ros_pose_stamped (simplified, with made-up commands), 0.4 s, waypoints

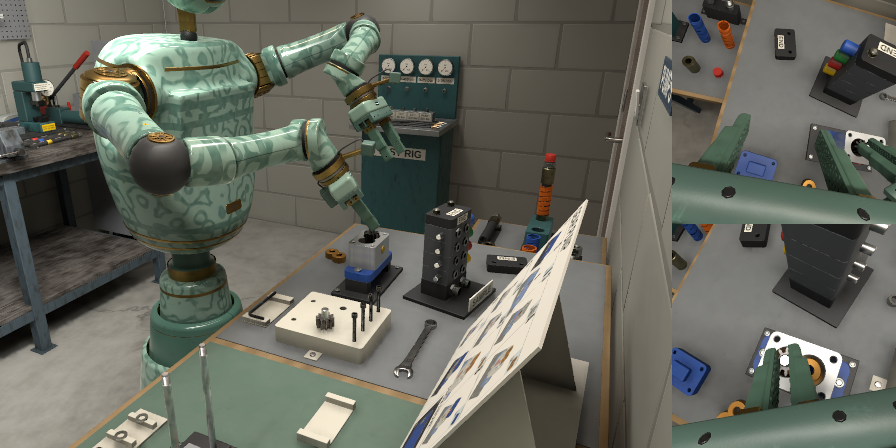R 535 -66 129, 50 31 -81, 53 -85 0, 11. L 517 98 236, 57 -1 -82, 0 -100 1, 67. Base. Camera 908 -1000 506, -41 84 -35, 90 43 0
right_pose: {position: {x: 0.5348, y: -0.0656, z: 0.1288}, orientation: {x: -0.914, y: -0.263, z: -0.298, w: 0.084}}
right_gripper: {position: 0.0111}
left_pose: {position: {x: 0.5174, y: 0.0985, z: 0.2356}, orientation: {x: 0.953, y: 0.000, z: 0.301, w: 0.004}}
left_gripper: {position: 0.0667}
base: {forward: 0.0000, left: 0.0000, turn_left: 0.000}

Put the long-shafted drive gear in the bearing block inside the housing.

right_pose: {position: {x: 0.5345, y: -0.0654, z: 0.1162}, orientation: {x: -0.914, y: -0.263, z: -0.298, w: 0.084}}
right_gripper: {position: 0.0000}
left_pose: {position: {x: 0.5173, y: 0.0985, z: 0.2356}, orientation: {x: 0.953, y: 0.000, z: 0.302, w: 0.004}}
base: {forward: -0.0001, left: -0.0001, turn_left: 0.001}
